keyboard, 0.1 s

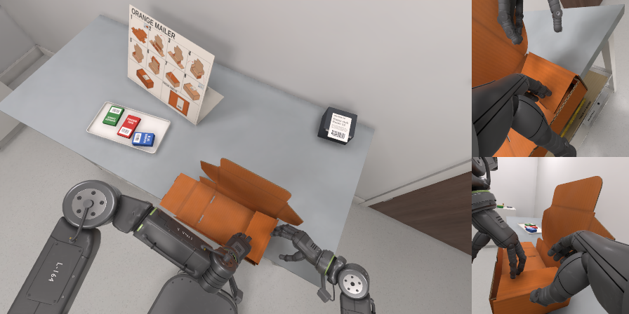R 142 713 22, -68 73 2, -34 -34 88, 58, tips 13 5 105, 18 75 106, 3 75 105, -10 76 102, -23 77 91. L 21 763 -5, -15 98 -14, -72 -21 -67, 81, tips 13 10 103, 18 -83 106, 4 -89 105, -11 -90 102, -24 -88 86. Base. Camera 851, 2 92 39, 100 -2 0

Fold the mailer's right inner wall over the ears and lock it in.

R> a8 f10 w7 i5 q4 l5
